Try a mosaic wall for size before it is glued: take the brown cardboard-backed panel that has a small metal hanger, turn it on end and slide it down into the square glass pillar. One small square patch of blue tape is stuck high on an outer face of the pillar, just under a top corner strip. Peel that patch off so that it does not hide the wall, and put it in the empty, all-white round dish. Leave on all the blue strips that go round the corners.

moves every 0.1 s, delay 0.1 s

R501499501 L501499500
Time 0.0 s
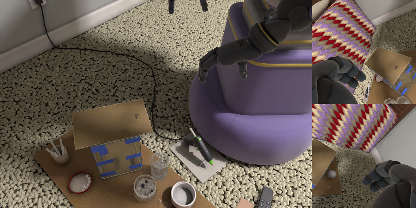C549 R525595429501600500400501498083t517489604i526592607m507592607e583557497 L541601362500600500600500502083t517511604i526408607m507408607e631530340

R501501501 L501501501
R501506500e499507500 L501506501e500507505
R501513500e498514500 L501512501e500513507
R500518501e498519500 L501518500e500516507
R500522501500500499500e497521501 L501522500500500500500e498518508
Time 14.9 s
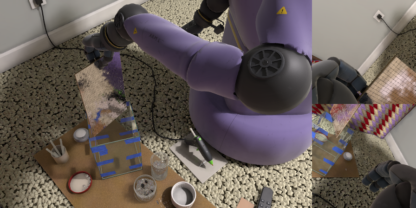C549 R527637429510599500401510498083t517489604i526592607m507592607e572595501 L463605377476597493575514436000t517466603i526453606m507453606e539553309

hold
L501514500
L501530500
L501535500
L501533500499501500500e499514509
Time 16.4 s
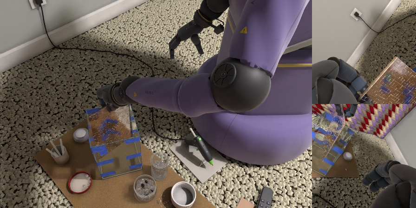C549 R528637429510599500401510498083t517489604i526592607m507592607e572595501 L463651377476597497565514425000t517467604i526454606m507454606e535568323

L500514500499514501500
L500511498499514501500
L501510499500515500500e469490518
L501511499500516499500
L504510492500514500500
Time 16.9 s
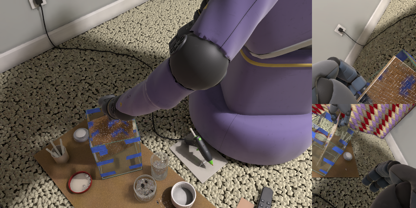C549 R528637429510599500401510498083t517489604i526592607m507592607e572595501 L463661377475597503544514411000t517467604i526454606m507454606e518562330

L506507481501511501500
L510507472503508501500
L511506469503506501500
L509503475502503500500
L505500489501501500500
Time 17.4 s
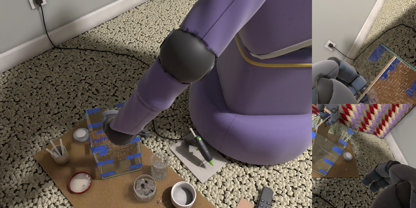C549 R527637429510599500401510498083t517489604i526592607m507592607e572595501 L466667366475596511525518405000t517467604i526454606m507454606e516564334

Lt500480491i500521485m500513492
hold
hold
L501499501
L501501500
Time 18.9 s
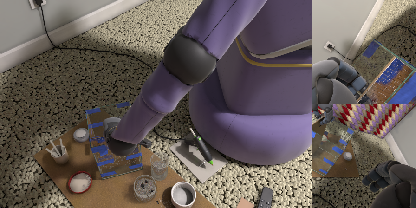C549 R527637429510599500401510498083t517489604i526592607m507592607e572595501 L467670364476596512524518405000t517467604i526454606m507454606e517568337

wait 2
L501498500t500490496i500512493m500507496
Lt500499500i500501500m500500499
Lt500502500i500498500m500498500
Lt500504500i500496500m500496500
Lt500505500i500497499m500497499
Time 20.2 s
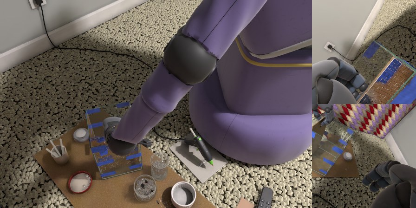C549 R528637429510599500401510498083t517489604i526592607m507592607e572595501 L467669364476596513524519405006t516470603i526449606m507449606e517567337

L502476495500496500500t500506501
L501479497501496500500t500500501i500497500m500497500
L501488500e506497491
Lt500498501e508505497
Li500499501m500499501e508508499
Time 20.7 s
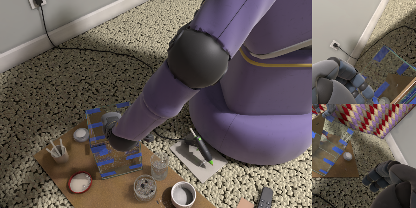C549 R527637429510599500401510498083t517489604i526592607m507592607e572595501 L468661362475596512528519406013t516475605i526447606m507447606e519559326

Lt500500501i500499501m500499501e508508500
Le508508500
L501499500e508508500
Le508508501
L501498501t500503500i500497500m500497500e508507501
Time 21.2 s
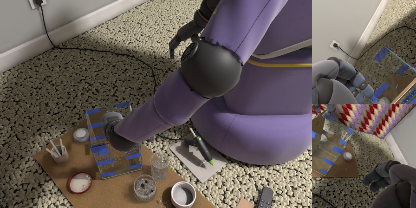C549 R528637429510599500401510498083t517489604i526592607m507592607e572595501 L468661362475596512528519406014t516474606i526445607m507445607e524563324

L502492502500493499500t500506500i500494500m500494500e511501494
L504487504501486498500e514496486
L505488507502483499500
L508495510502482499500
L509498511502482498500
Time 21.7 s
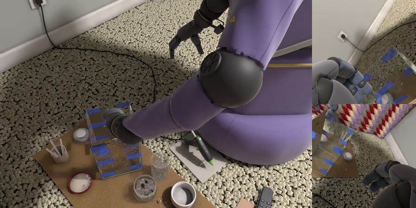C549 R528637429510599500401510498083t517489604i526592607m507592607e572595501 L469657363475596509544520413025t516480606i526440607m507440607e531563319

L509498511502482498500
L509497511502482499500
L509498511502482499500
L509498511502483498500
L509498511502483498500
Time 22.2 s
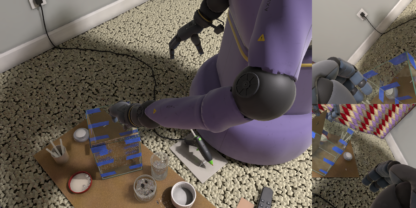C549 R528637429510599500401510498083t517489604i526592607m507592607e572595501 L474657369476597505572521434025t516480606i526439607m507439607e546570319

L508498511501482499500
L509498510501482499500
L508498510502482499500
L508498511502483499500
L509498511501483498500
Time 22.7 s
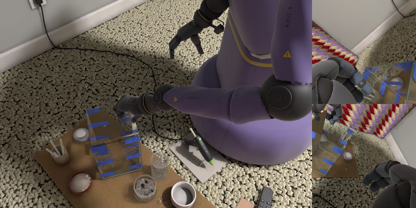C549 R528637429510599500401510498083t517489604i526592607m507592607e572595501 L479656374479598501591520463025t516480606i526439607m507439607e562581328

L509498511501482498500
L507499510502482499500
L506501508502482499500e515513530
L504505505501482499500
L502510503501482498500
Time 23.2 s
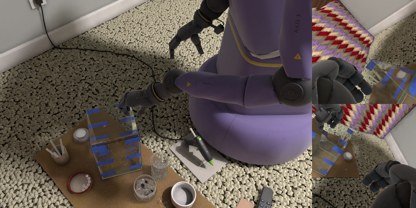C549 R528637429510599500401510498083t517489604i526592607m507592607e572595501 L483657379482598498598517497025t516480606i526439607m507439607e574589343

L501514502502482498500
L500513501502483499500
L500508501501489499500
hold
hold
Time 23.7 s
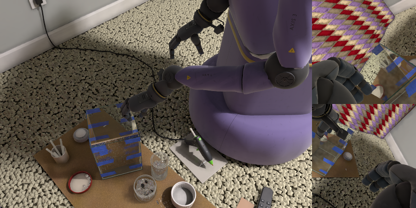C549 R527637429510599500401510498083t517489604i526592607m507592607e572595501 L483663380486599497595514526025t516480606i526439607m507439607e577594360

hold
hold
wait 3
L500511501t501497500i500502500m500501500e492501501
L501524501t501491498i500506498m500503499e485501500
L501525500t501494499i500504499m500502499e485502502
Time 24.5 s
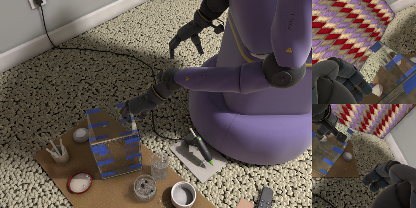C549 R528637429510599500401510498083t517489604i526592607m507592607e572595501 L483667380487599496595514527024t517479606i526440607m507440607e575594360

L501519500t501485496i500510496m500506498e487502502
L501510501t500499500i500503500m500501500
Lt501489497i500509497m500504499
Lt500503501i500500501m500498501
Lt500494499i500506499m500502500
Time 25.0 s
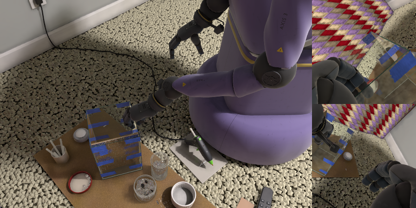C549 R528637429510599500401510498083t517489604i526592607m507592607e572595501 L483675380486599496595514527005t518467603i526447605m507447605e571595361

Lt499504503i500501502m500501502
Lt499502502i500502501m500502501
L500499500t499502502i500497501m500497501
Lt500497500
Lt500496500
Lt500496500
Li500501500m500501500
Lt501490496i500509497m500505499
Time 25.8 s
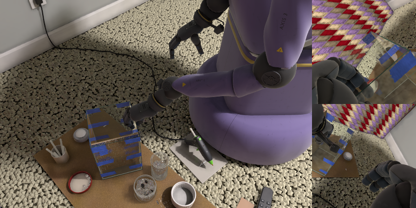C549 R528637429510599500401510498083t517489604i526592607m507592607e572595501 L483675380486599496595514527005t517466605i526445606m507445606e570595361

Lt503479490i500516493m500510497
Lt504473484i500520489m500511495
Li500518490m500509496
Lm500509496
Lt503475486
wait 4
L501498504500497500500
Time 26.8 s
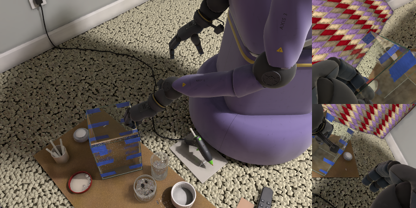C549 R528637429510599500401510498083t517489604i526592607m507592607e572595501 L483675380486599496595514527000t517462604i526449605m507449605e570595361

L502498508500494500500e497501507
L503497512500491500500e495502508
L504497516500489500500e494502512
L505497518500487500500e493502517
L504497519500486500500e494502522
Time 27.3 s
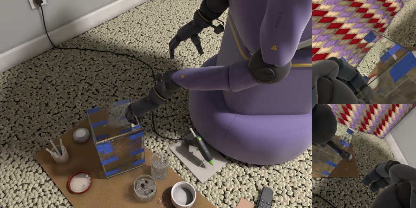C549 R527637429510599500401510498083t517489604i526592607m507592607e572595501 L484675384487599495591514539000t517462604i526449605m507449605e569595365

L503497519500486500500
L503497518500487500500
L503498514499489500500
L502498510499491500500e491499513
L501497506
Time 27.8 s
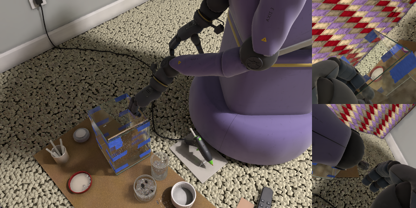C549 R528637429510599500401510498083t517489604i526592607m507592607e572595501 L486675394489599491578514562000t517462604i526449605m507449605e566596377

L500497503500498500500
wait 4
L500497499
hold
L501497499
L501497499
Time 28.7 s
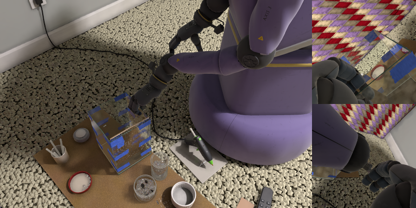C549 R528637429510599500401510498083t517489604i526592607m507592607e572595501 L486675395490599491576514564000t517462604i526449605m507449605e565596379

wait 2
Lt503482491i500511495m500507497
Lt502495498i500502499m500495501
Lt500522504i500483503m500483503
Lt497540502i500468503m500472503
Lt497543500i500464501m500465501
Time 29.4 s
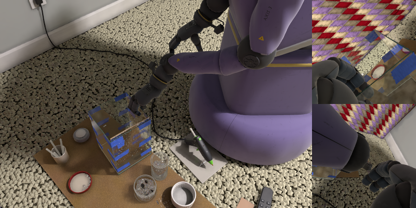C549 R528637429510599500401510498083t517489604i526592607m507592607e572595501 L486674395489599491576514564013t517470606i526441607m507441607e565596379

Lt500532498i500475499
Lt502517497i500485498m500485498
Lt502509498
hold
Rt500511501i500488500m500488500 L500490500501500501500t500486500i500511499m500511499
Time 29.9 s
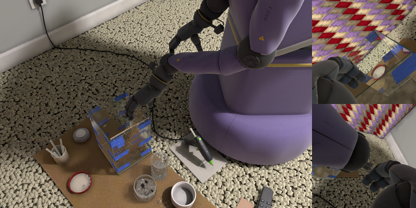C549 R528637429510599500401510498083t517489604i526592607m507592607e572595501 L486674395490599491576514564083t517510605i526409607m507409607e565596379

L500476500503501503500t500489501e511500487
Rt500512501i500488500m500488500 L501468499505501503500t500486501e515500482
Rt500512500i500489500m500489500 L501466499505501503500t500488500i500511500m500511500e516499485
R493502497500497501500t500512500i500488500m500488500 L501472492506501504500t500488500i500512500m500512500
R479506491499492504500t500512500i500488500m500488500 L501482479509501506500t500488500i500512500m500512500
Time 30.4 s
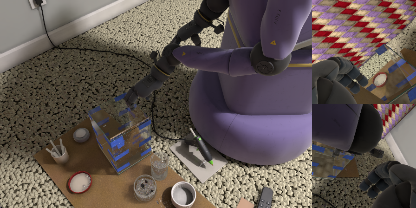C549 R527637429510599500401510497056t517504606i526576607m507576607e572595501 L486661394485599498576513564054t517493606i526423607m507423607e572596373

R470509487498489505500t500512500i500488500m500488500 L501491469510501507500t500489500i500512500m500512500
R469509487498488505500t500510500i500490500m500490500 L502496465511501507500t500491500i500512500m500512500
R469509487498487506500t500505499i500495499m500497499 L502498464512501507500t500491500i500512500m500512500
R468510487498487506500t500501500i500496500m500496500e469499499 L501498464511502508500t500499500i500502500m500502500e509489464
R469510487498488505500t500501500i500499500m500499500e469498499 L501499465510502507500t501488497i500506498m500506498
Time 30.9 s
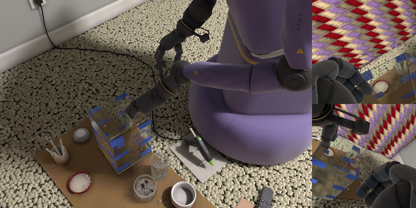C549 R510643422501600499403500476028t517518605i526562606m507562606e560596500 L487658377473594519576509564022t517479606i526442607m507442607e581592356

R469509487498488505500t501510498i500491498m500495499 L502499465511501507500t500498499i500502499m500502499
R469509487498487505500t500503500i500499500m500499500 L499505469511501507500t501487497i500509498m500509498
R468509487497487506500t500508498i500494498m500497499 L494515474511502507500t500502501i500500501m500500501
R469510487497488506500t499497501i500502501m500502501 L489521478512502508500t500493498i500503499m500503499
R469509487498488505500 L487525480512501508500t499505501i500497501m500497501
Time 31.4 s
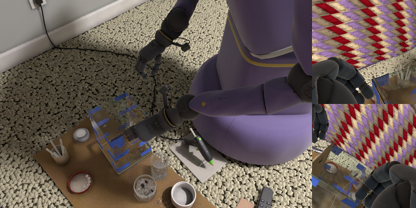C549 R492649415491599494412489454018t517524604i526558606m507558606e544594498 L484662361461584539577506563009t517471604i526446605m507446605e582588344

R474511487499489504500t500496501 L488525484511501507500t499504501i500498501m500498501
R481515486499492504500e477490483 L489523487510502507500
R487518485499495503500e479489479 L490521490509501506500t500503501
R491520485499497501500e484489473 L490520499
R496522485e491489468 L489520506501500501500
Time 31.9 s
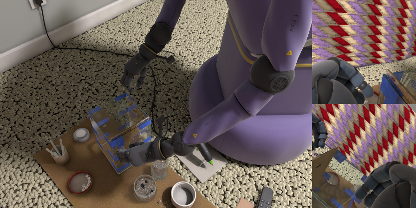C549 R480658407486599490421483442023t517521605i526560607m507560607e532589490 L477676353453569555578504563015t516475605i526444607m507444606e567594356

R499516489e496491472 L491514508
R500506495e499495486 L496505505
R501500500e499498496
hold
hold
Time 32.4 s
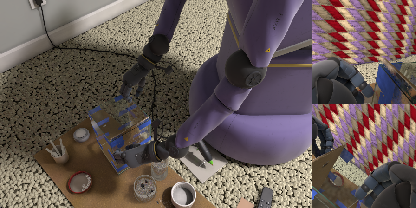C549 R479664403486599490421483441023t517521605i526560607m507560607e529586480 L474681356452569555578504562016t517475605i526444607m507444607e554594360

hold
hold
R501497501 L501499501
R501496501
hold
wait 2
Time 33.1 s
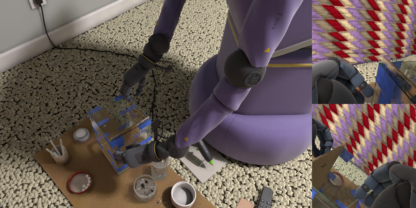C549 R479663403486599490421483442023t517521605i526560607m507560607e529586481 L474682356453569555578504562016t517475605i526444607m507444607e553594360

R499507505t500504499i500497499m500498499 L500498501
R497515509t501513497i500491497m500495498e497496491 L500498502
R498516507t500506499i500496499m500497499e498494485 L500499502
R499512502t501514496i500490496m500495498e502494480 L501499502
R501506500t499496502i500501501m500501501
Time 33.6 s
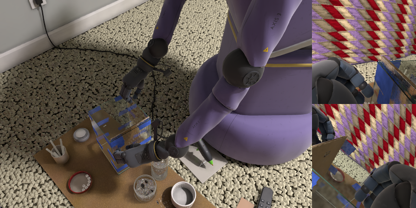C549 R478670405486598490421483442011t517529604i526555605m507555605e529585477 L474682357453569555578504562016t517475605i526444607m507444607e552594361

Rt500503499i500496499m500499500
Rt501509497i500492497m500498500
Rt500500501i500498501m500498501
Rt499495503i500499502m500499502
Rt499491502i500500502m500500502
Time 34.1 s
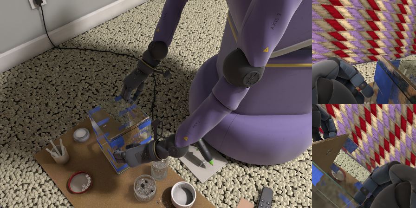C549 R478671405486599490421483442003t517533604i526551605m507551605e530584474 L474682357453569555578504562016t517475605i526444607m507444607e552594361

Rt500494501i500497501m500497501
Ri500496500m500496500
Ri500495500m500495500
Ri500497500m500495500
Rt501512497i500493496m500497498
Rt502523492i500487492m500493496
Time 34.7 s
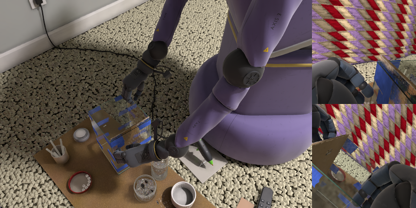C549 R478671405486598490421483442007t517525605i526547607m507547607e530584474 L474682357453569555578504562016t517475605i526444607m507444607e552594361

Rt504530486i500481487m500490494
R501498501t503524488i500483489
Rt503524488i500481489m500490495
hold
hold
Rt503524488
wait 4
R501500501
R501502501
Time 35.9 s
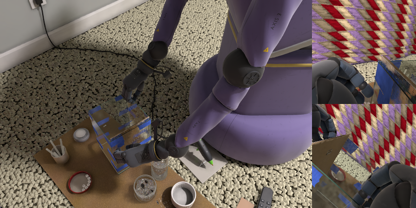C549 R478671405486598490421483442000t517533604i526545606m507545606e530584474 L474682357453569555578504562016t517475605i526444607m507444607e552594361

R501503501
R501505502
hold
hold
hold
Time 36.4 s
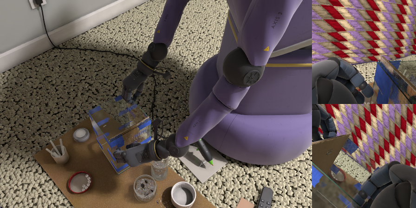C549 R478672405486598489421482442000t517532604i526544605m507544605e530582470 L474682357453569555578504562016t517475605i526444607m507444607e552594361

hold
hold
hold
L499499500
hold
hold
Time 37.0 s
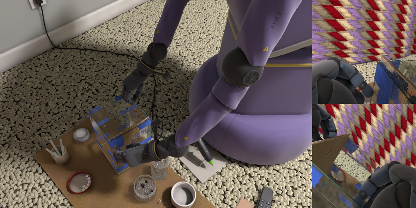C549 R478672405486598489420483442000t516531604i526543604m507543604e530582469 L474682357453569555578504562016t517475605i526444607m507444607e551594361

L500499500
hold
R503503504
R505504506
R506504507 L499499501
R506505507
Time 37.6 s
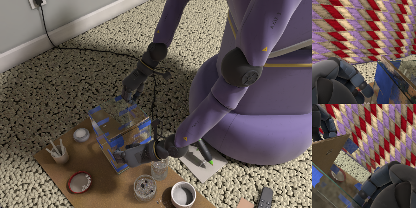C549 R478672405486598489421482442000t517531604i526544605m507544605e530582470 L474682357453569555578504562016t517475605i526444607m507444607e551594361

hold
hold
hold
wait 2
L501498501
L502498502
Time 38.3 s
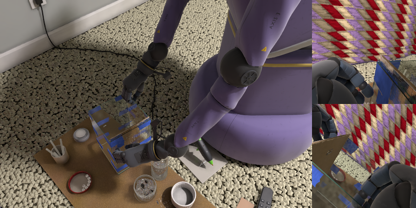C549 R478672405486598489421482442000t517532604i526544605m507544605e530583471 L474682357453569555578504562016t517475605i526444607m507444607e551594361

hold
L500498500
hold
hold
L499498500
L498498500
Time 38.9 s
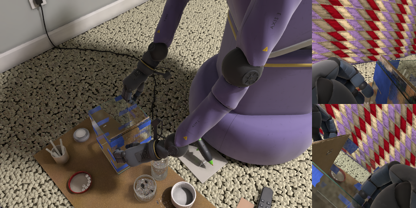C549 R478672405485598489421482442000t517532604i526544605m507544605e530583471 L474682357453569555578504562016t517475605i526444607m507444607e552594361

hold
L500499501
L500499501
hold
L500498501
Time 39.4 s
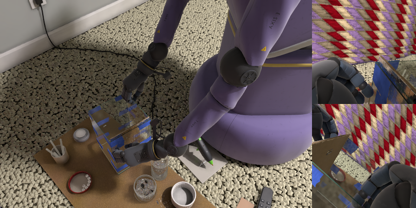C549 R478672405485598489421482442000t517532604i526544605m507544605e530583471 L473682357453569555578504562016t517475605i526444607m507444607e550594361

L500498502
hold
L500499501
L499498501
L499498501
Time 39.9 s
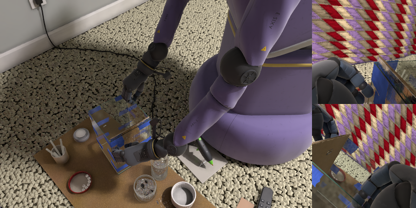C549 R478672405485598489421482442000t517532604i526544605m507544605e530583471 L473682358453569555578504562016t517475605i526444607m507444607e550594362

R501498501500500500500 L501498500
hold
R501499501
hold
hold
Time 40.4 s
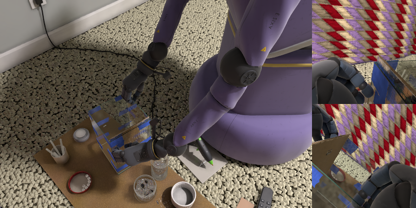C549 R478672405486598489420482442000t517532604i526544605m507544605e530583472 L473682358453569555578504563016t517475605i526444607m507444607e551594362

hold
L501498502
L503498503
L504498504
L504498504
L503498504
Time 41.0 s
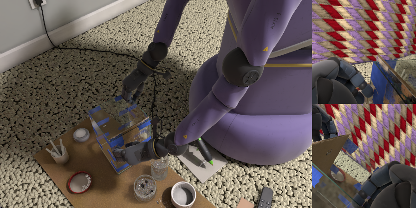C549 R478672405486598489420482442000t517532604i526544605m507544605e530583472 L474682359453569555578504563016t517475605i526444607m507444607e552594362

hold
hold
L501499502i500502499
Li500503499
hold
